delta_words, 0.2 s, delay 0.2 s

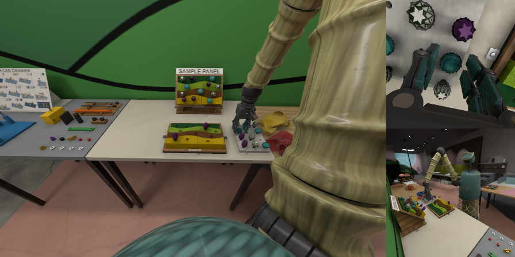R 266 480 556, 0 100 0, -100 0 2, 47. Base. Head -28 41. Camera 535, 0 66 76, 100 0 0

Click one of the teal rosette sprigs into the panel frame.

R down 6 tipaway 0 B500500500 E500500
